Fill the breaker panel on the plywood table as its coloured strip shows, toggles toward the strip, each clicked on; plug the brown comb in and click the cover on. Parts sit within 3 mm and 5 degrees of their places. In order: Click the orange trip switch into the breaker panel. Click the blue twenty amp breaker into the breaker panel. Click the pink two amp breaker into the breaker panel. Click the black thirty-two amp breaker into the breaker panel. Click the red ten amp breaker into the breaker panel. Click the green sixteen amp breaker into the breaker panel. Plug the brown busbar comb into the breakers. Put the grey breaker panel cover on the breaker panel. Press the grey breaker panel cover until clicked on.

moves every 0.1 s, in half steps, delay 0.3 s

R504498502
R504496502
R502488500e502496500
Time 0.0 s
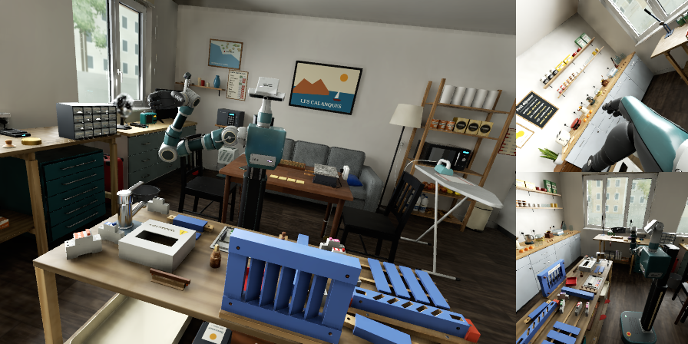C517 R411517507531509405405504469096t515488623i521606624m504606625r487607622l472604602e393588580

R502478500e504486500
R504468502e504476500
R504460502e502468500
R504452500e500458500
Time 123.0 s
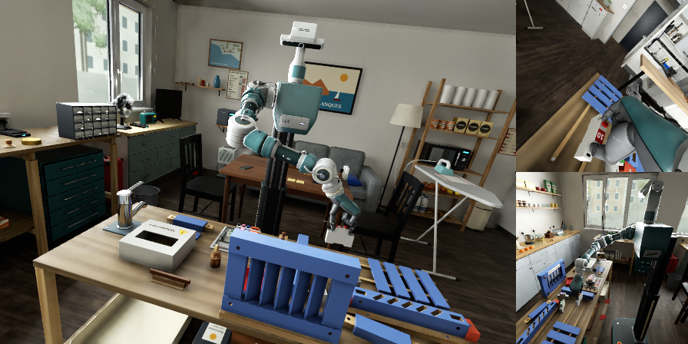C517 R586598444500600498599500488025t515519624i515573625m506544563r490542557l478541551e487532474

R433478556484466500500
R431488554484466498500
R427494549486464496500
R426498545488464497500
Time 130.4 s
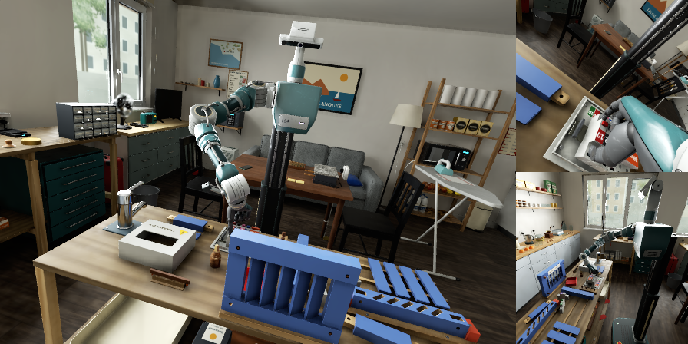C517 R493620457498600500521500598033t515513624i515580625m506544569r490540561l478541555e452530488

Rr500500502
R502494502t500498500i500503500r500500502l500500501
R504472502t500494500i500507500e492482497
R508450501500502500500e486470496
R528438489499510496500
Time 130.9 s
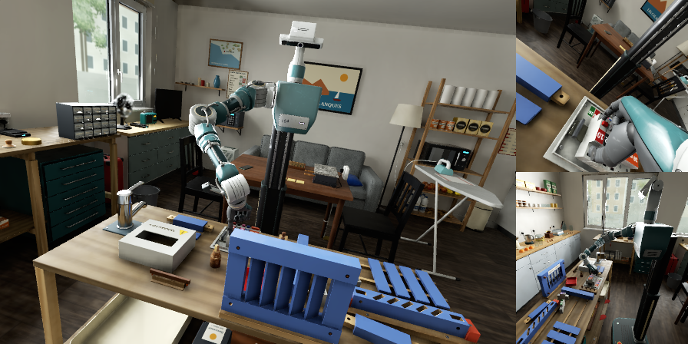C517 R493620457498600500521500598033t515513624i515580625m506543574r490540565l479539559e452530488

R553442478497520490500
R574458469496528487500
R583476464494530485500
R585488464494532485500e524510487
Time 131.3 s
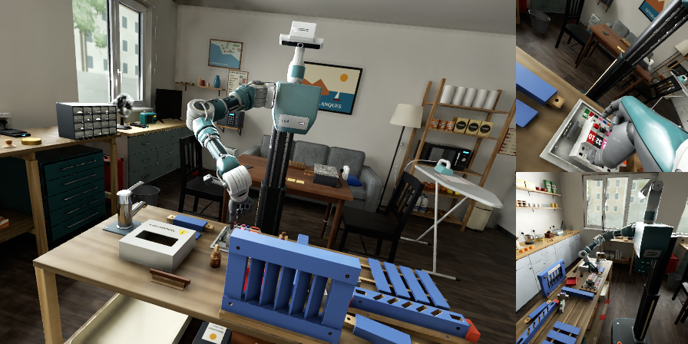C517 R495611456500600500524500597042t515508624i515586625m506543574r490540566l479539560e449525488

R585492464492532485500e526510485
R585496464490532485500e526514489
R587498466490532485500e525518493
R587500466490532485500e525520493
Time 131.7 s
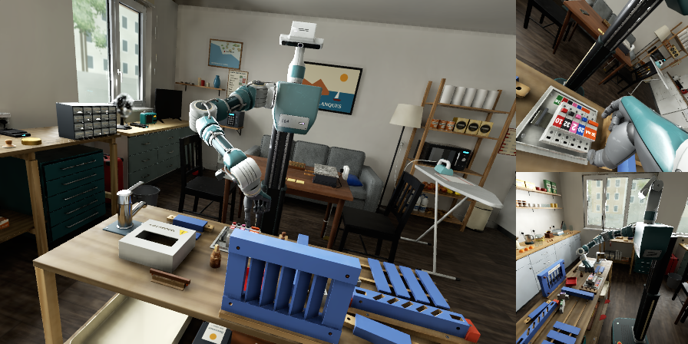C517 R512605449509599495544500590042t514508624i515587625m506543574r490540566l479539560e453526485

R587498464488532486500e527518491
R585500464487532488500e529518492
R587500466485532488500e532516490
R587502466485530488500
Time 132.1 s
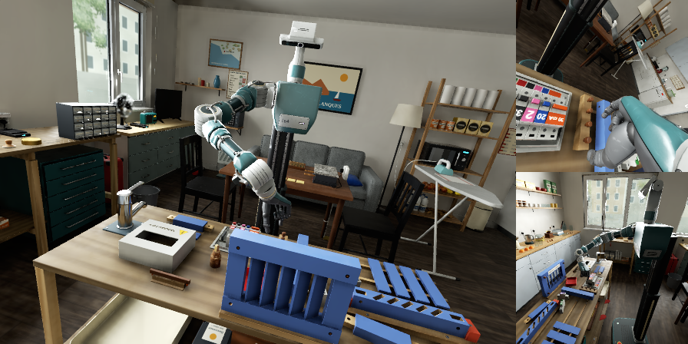C517 R530605440517597485564500577042t515508624i515587625m506543574r490540566l479539560e459529483

R587500466485530490500
R587502466483532492500
R589504467483532492500e546506486
R591504467483532492500e555500483
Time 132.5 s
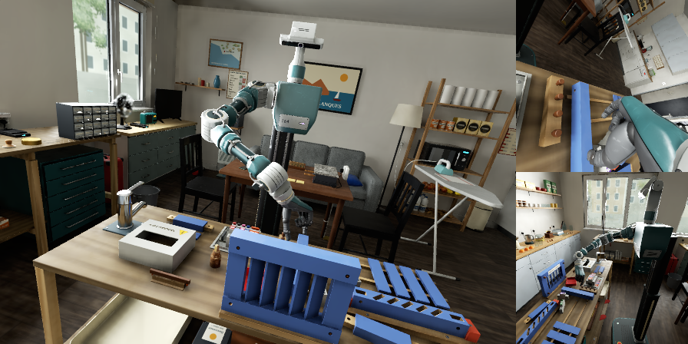C517 R549605432520594472580500560042t515508624i515587625m506543574r490540566l479539560e466532481

R589504465483532494500e563496480
R589508467483532494500e573492479
R587510468482530496500e581492482
R565510478486522496500e568494488
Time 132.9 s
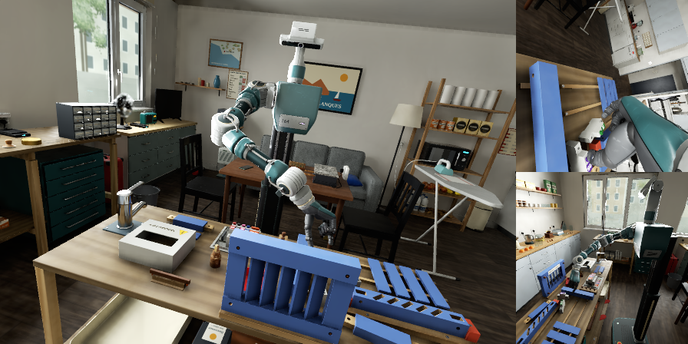C517 R567605423518589458592500539042t515508624i515587625m506543574r490540566l479539560e476534477

R540510487490514499500e545502496
R515508496
R506504503
R500498502498500500500
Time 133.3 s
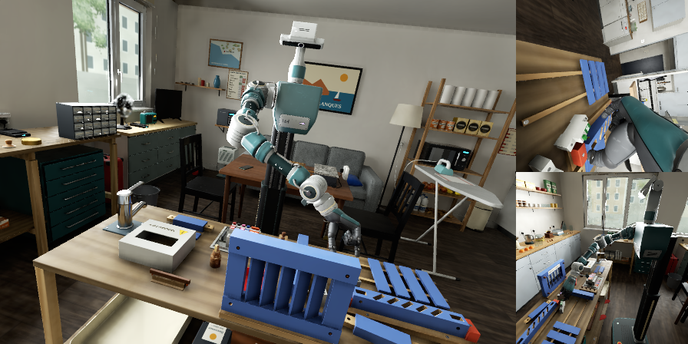C517 R584607416511583446598500519042t515508624i515587625m506543574r490540566l479539560e491532474

hold
hold
R501500504
hold
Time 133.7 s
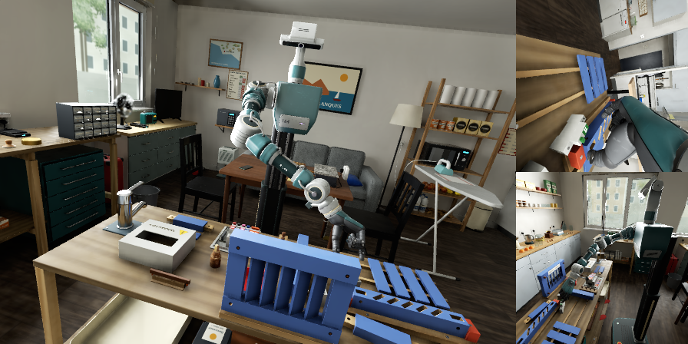C517 R586608415509582444599500516042t515508624i515587625m506543574r490540566l479539560e494533474

hold
hold
hold
R501500506
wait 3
R499522490
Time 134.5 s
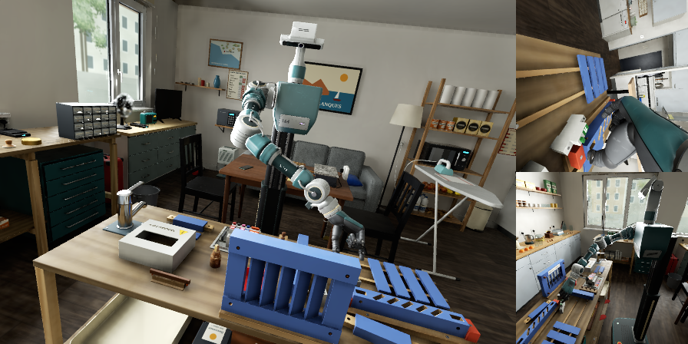C517 R586608415509582443599500517042t515508624i515587625m506543574r490540566l479539560e493533474

R500546480
R502556484
R503552494
R500538500
R500524504
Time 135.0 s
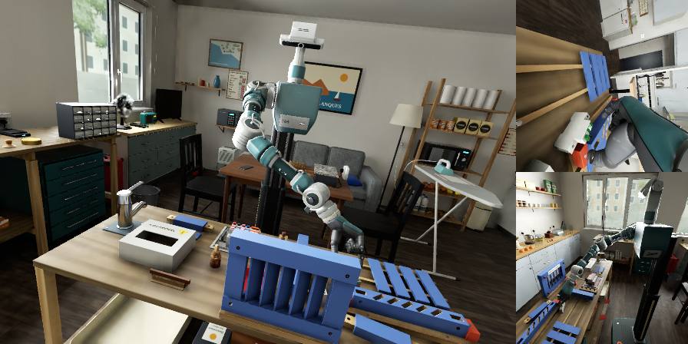C517 R586613413509582443599500516042t515508624i515587625m506543574r490540566l479539560e497536475

R500510504
hold
hold
Rt500504500i500497500
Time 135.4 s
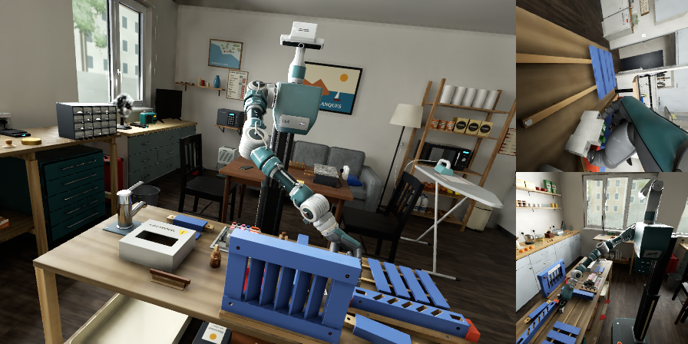C517 R586622411509582443599500517042t515508624i515587625m506543574r490540566l479539560e501543479

Rt500510500i500491500
Rt500513500i500488500
Rt500511500i500488500
Rt500509500i500489500
Rt501499500i501497500
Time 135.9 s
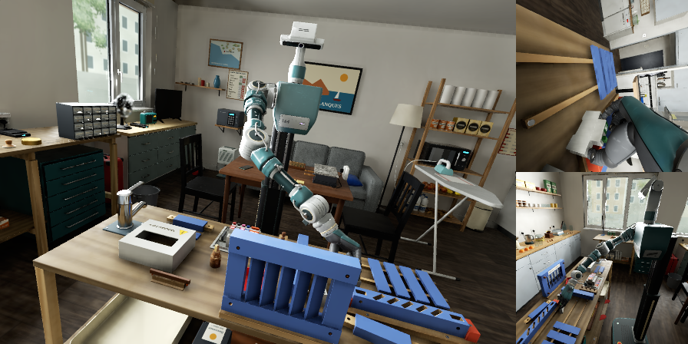C517 R586622411509582443599500517037t514512624i515583625m506543574r490540566l479539560e502544479

Rt501506498i501492498m500500498r500501498l500500498
Rt502514497i502486497m500500497r500500497l501500497
Rt501517497i501485497m500500497r500500497
Rt501518496i502483496m500500497r500500497l501501497
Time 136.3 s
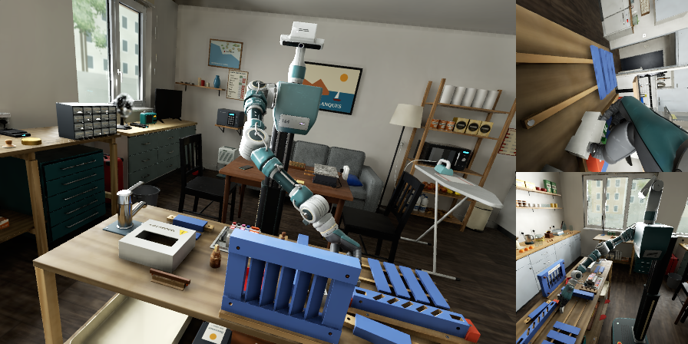C517 R586622411509582443599500517026t515518625i515575626m506543574r490540566l479539560e502544479

Rm500500497r500500497
Rm500500497r500500497l500500498
Rm500500497r500500497l500500498
hold
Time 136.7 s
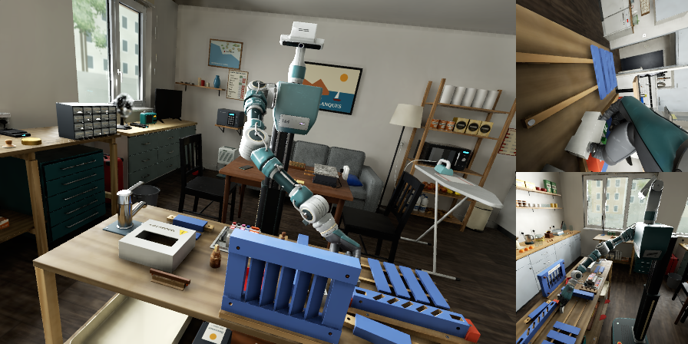C517 R586622411509582443599500517024t515519624i515574625m506544570r490540562l479540556e502544479

Rm500500497r500501497l500501498
hold
R502496502
Rm500501498r500501499l500501499
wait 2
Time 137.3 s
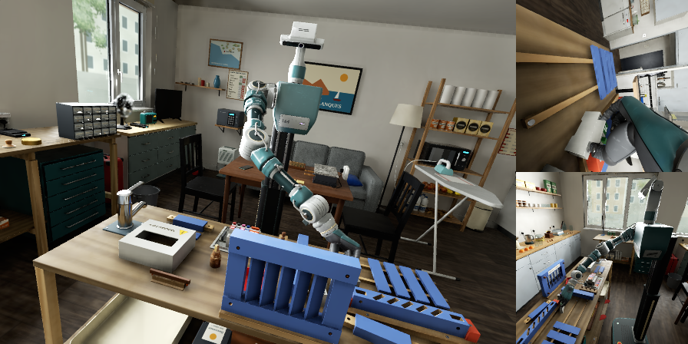C517 R586622411509582443599500517024t515519624i515574625m506544565r490541557l479541552e502544479

R501468504r499501499
R501438504e475448473
R498408504e464422463
R495396509502504500500e458418467
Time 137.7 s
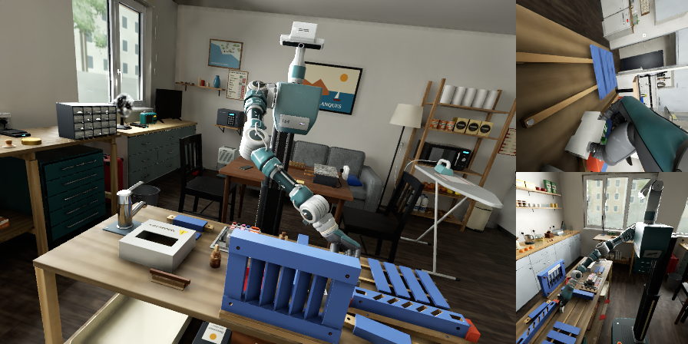C517 R586622411509582443599500517025t515519624i515574625m506545563r490542557l478541552e502544479

R482404516502510500500e446438479
R471424523502518500500e438476498
R463438526500524500500e438506510
R450450530500530500500
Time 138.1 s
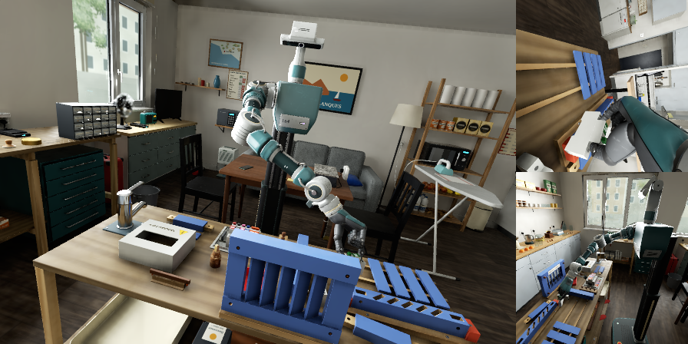C517 R585603412508582443599501515025t515519624i515574625m506545563r490542556l478542551e494529472

R439462533500536500500
R435474534500540500500
R435486534500540500500
R435494534498540502500
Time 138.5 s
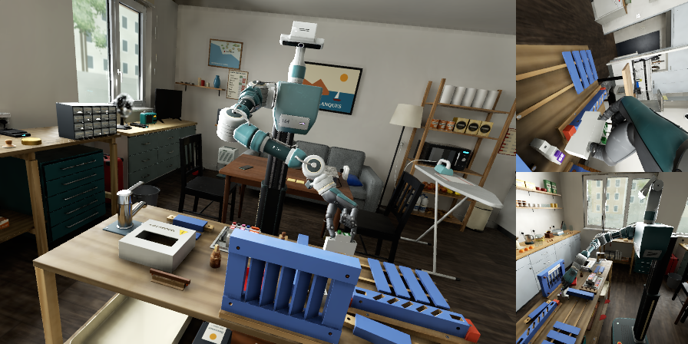C517 R574591417497582443600501496025t515519624i515574625m506545563r490542556l478542551e480528474

R435498534498540502500
R437500535500540500500
R437500533500540500500e471518525
R436500532500540502500e473512521
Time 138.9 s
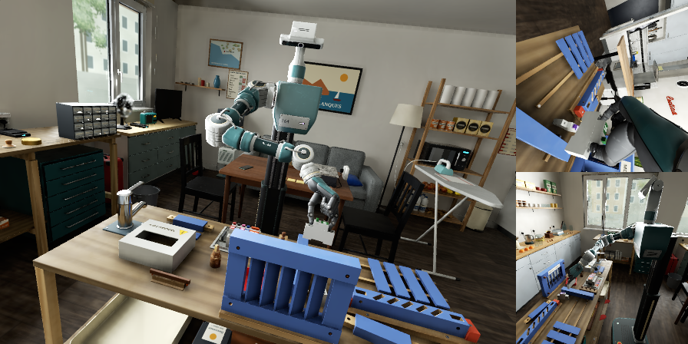C517 R559588424481582446594500467025t515519624i515574625m506545563r490542556l478542551e469535481

R435500534500540502500
R435500534500540502500
R437500535502538502500
R436500532502538502500
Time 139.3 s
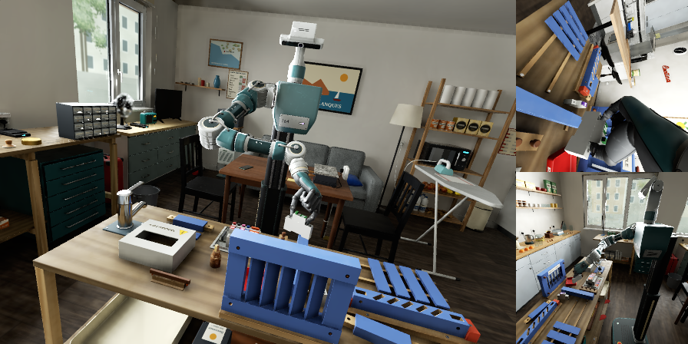C517 R544588431466582454580500441025t515519624i515574625m506545563r490542556l478542551e462540487

R436500532500540502500
R436502532500540502500e479506520
R436500532500540502500
R434500532500540502500
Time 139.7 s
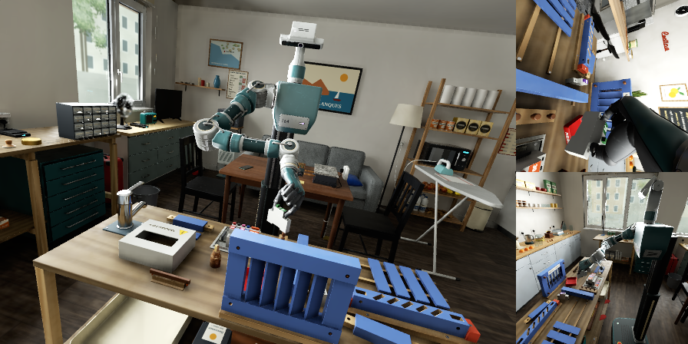C517 R530588438454582466560500420025t515519624i515574625m506545563r490542556l478542551e457543492

R434500532500538502500
R434500532502538502500
R434502532500540500500
R434510532500540500500e477502523
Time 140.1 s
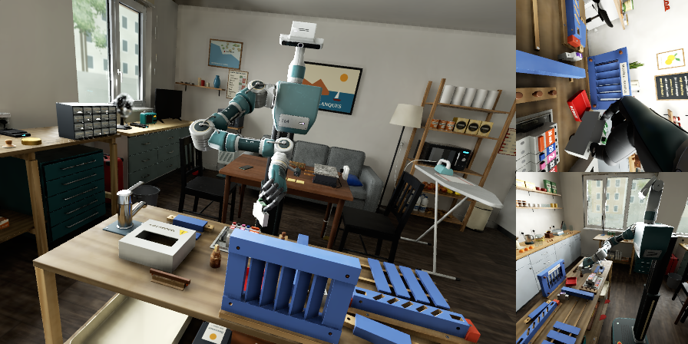C517 R515588445446582480534500406025t515519624i515574625m506545563r490542556l478542551e452545497

R434520532500540502500e477502525
R434536530502538502500
R438556529500536502500
R449580524500530502500
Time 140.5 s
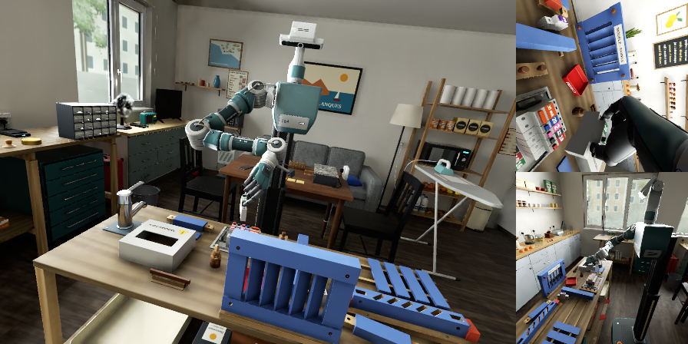C517 R500589452443582497506500400025t515519624i515574625m506545563r490542556l478542551e447546503

R464588518500522500500
R483568510
R498540504
R504518502500500502500
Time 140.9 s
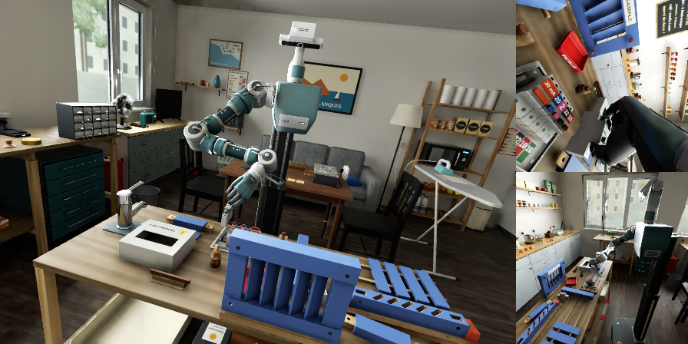C517 R487603458443581511482501402025t515519624i515574625m506545563r490542556l478542551e444549510

Re500498496
R502498502500500500500
hold
hold
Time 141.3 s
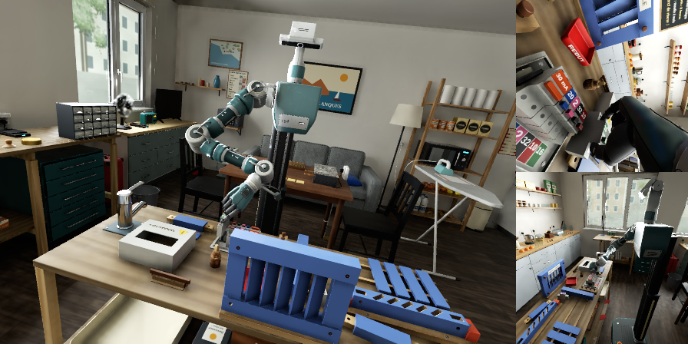C517 R486611459443581513479501402025t515519624i515574625m506545563r490542556l478542551e445553513

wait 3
R504498500
hold
hold
R520508499500502502500
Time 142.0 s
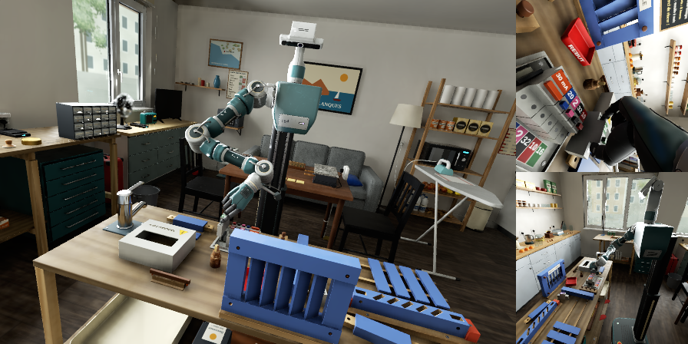C517 R486611459443581513479501402025t515519624i515574625m506545563r490542556l478542551e445552512

R535516494498504504500
R533518496
R516518500
R504522502
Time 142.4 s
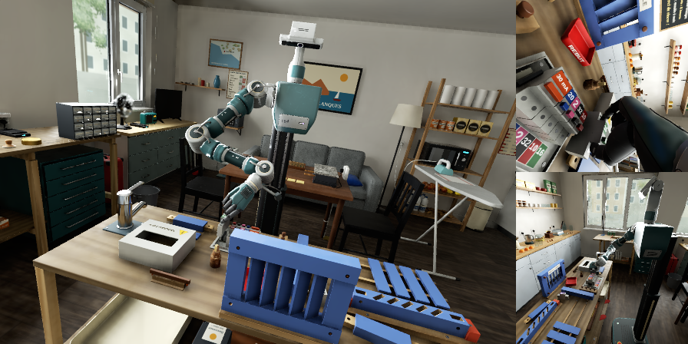C517 R487612458443581513478501402025t515519624i515574625m506545563r490542556l478542551e447553511

R502526502
R504524502
R504520500
R504512500
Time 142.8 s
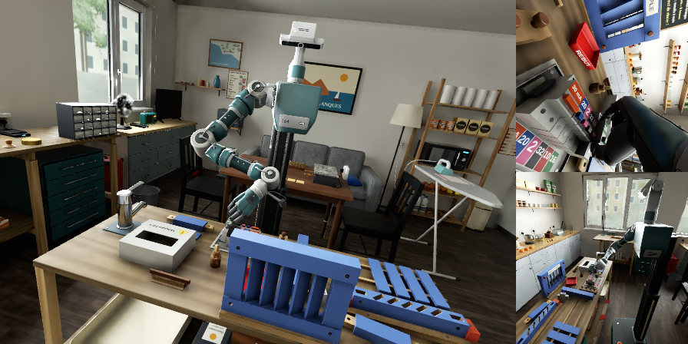C517 R491616458442580513477500403025t514519624i515574625m506545563r490542556l478542551e451557510

R504504502500500498500
R502500502499500496500
R502500502497500490500
R500500502496500481500t504517497r500501500l500500499e472486513
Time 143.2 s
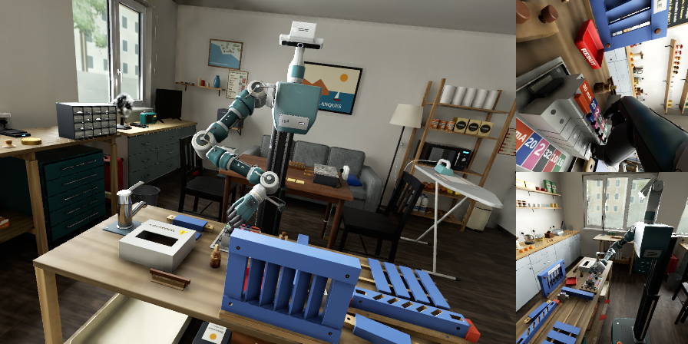C517 R491620457442580513477500403025t513519624i515573625m506545563r490542556l478542551e453558511

R498498504493500473500
R498498504492500469500
R498498504492498467500
R496498503492498467500
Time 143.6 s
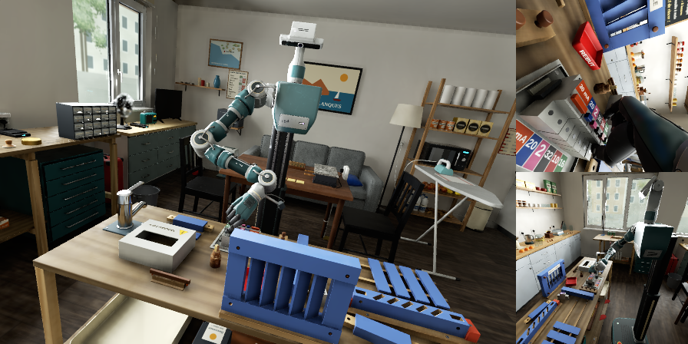C517 R491621457448585512477500403025t513519624i515573625m506545563r490542556l478542551e450557512

R496500503492500467500
R498500504492500467500
R498500504492500467500
R496500503492500469500
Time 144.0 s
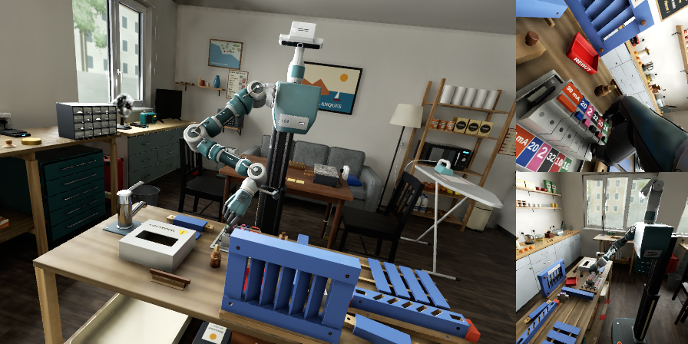C517 R490620458469595507477500403025t514519624i515573625m506545563r490543556l478542551e441553519

R498500504494498471500
R500500502495498479500
hold
hold
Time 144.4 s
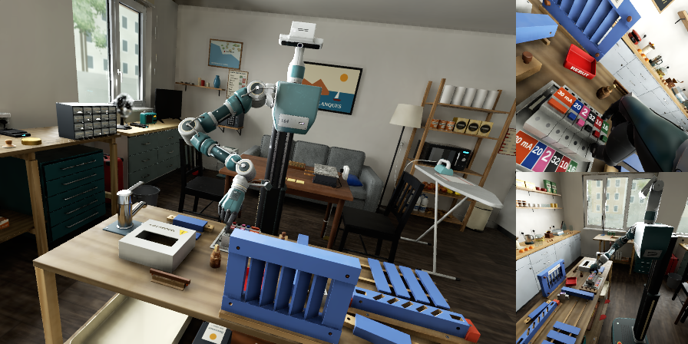C517 R490620458491600502477500403025t514519624i515573625m506545563r490543556l478542551e434548526

hold
hold
R502502502498502500500
R502504502
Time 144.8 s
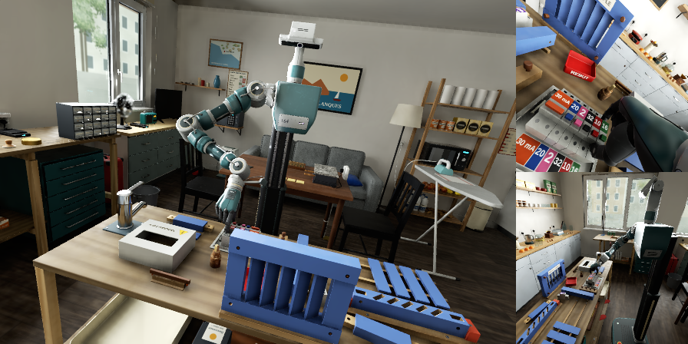C517 R490620458500600500477500403025t515519624i515573625m506545563r490543556l478542551e431546529

R502510502
R502518500e502502496
R502528500
R502538502
R502538502
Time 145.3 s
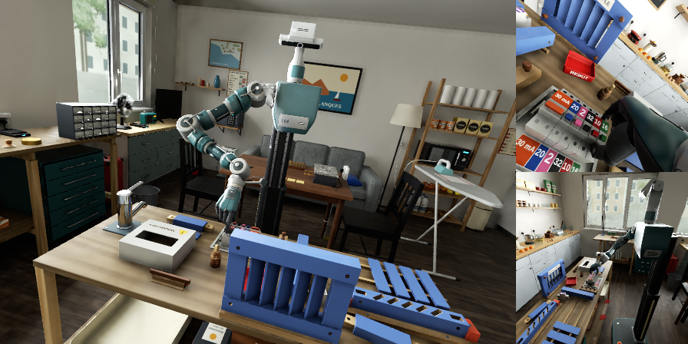C517 R490620458500600499477499403025t514518624i515573625m506545563r490543556l478542551e431546529

R502536502
R500520502
R500502504
R501498504
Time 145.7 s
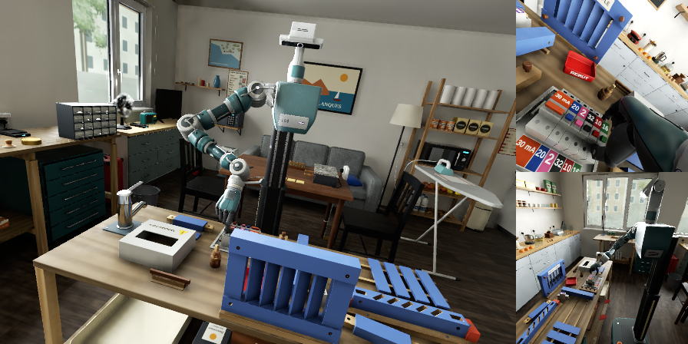C517 R490621458501600499476499403026t513517623i515572624m506545563r490543556l478542551e431546528

R504496502t502518497i502483496
hold
Rt501514498i501487498
Rt501505500i501496500
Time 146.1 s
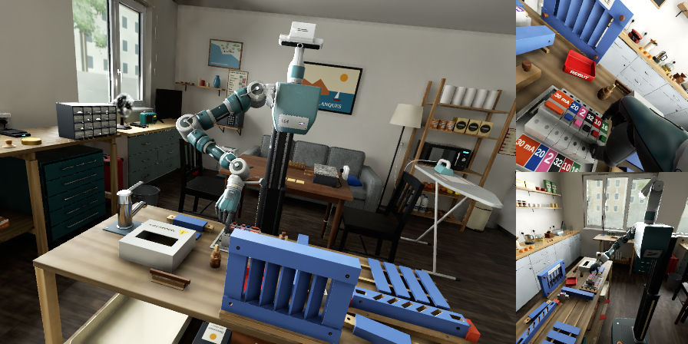C517 R490621458500600500477500403026t514518624i515572625m506545563r490543556l478542551e431546528

Rt500499500i501500500
Rt501499500i501501500
R502498502t501498500i500502500
Rt501498500i500502500
Rt500497500i500503500
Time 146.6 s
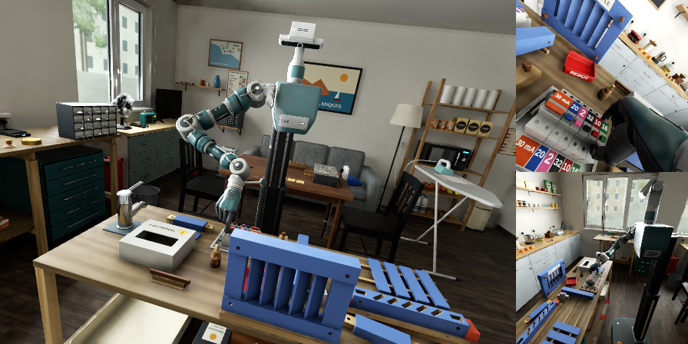C517 R490620458500600499477499403028t514516624i515574625m506545563r490543556l478542551e431546528

Rt500498500i500504500m500499503r500499502l500499501
Rm500500506r500500504l501498505
Ri500503500m500500506r500499504l501499504
Rm500500506r501497504l501498504
Rm500499505r500497504l501499504
Rm500499504r500499505
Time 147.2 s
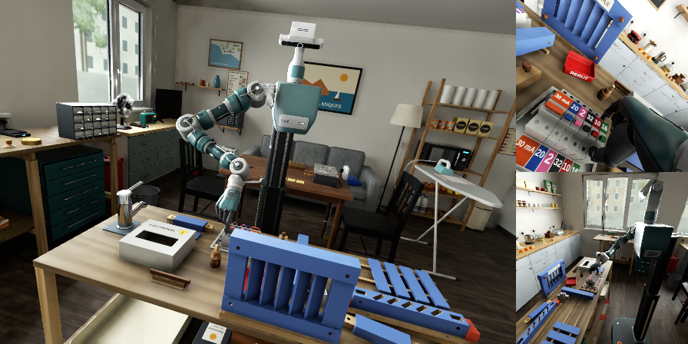C517 R490620458500600499477499403033t514513624i515578625m506544566r490542558l478540552e431546529

Rl500501503
Rl500500501
R502496502l500500501
R502474502
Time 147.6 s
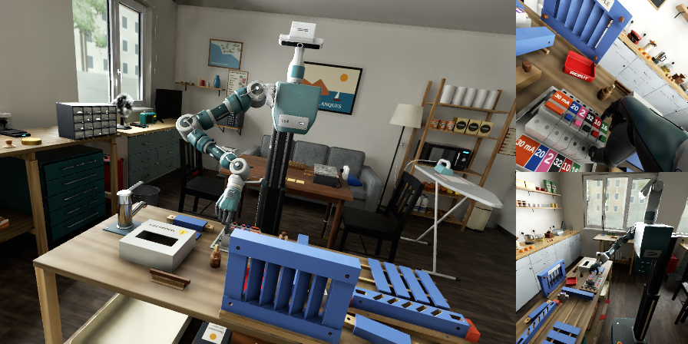C517 R490620458500600499477499403034t514513624i515580625m506543573r490540564l479539558e431546529

R498450498
R481440477
R461446455t501503500i500497500
R446462435t501509500i500492500e484460484
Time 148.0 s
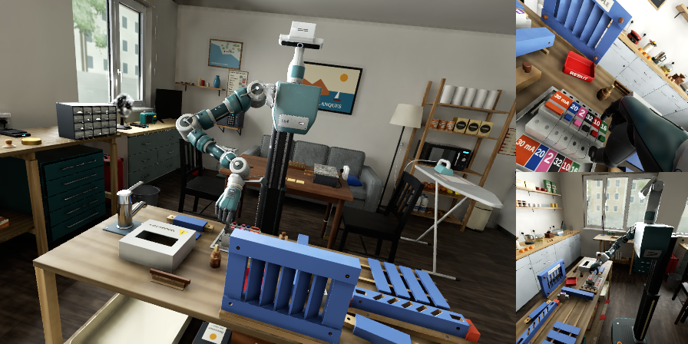C517 R490618458500600499477499403034t514513624i515580625m506543574r490540566l479539559e430545529

R437476426t501512500i500488500
R435486423t500511500i500490500
R435492425t500503500i500496500
R435494425t500498500i500499500
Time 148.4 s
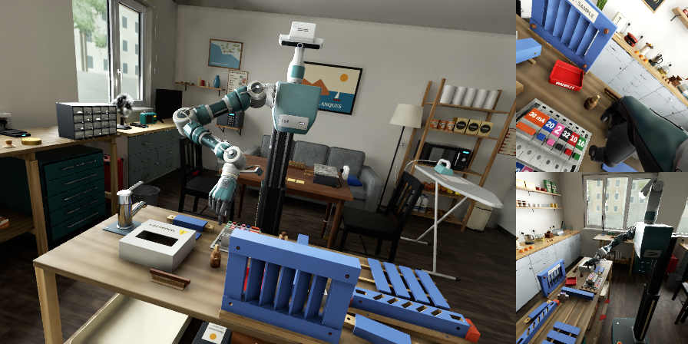C517 R482608449500600499477499403029t515516624i515577625m506543574r490540566l479539559e427538527

R433496425t500499500
R433498423t500506499i500493499r500500499l500500499
R435502423500498500500t500501500i500499500r500500501l501500500
R435506425t500502500i500498500r500500501
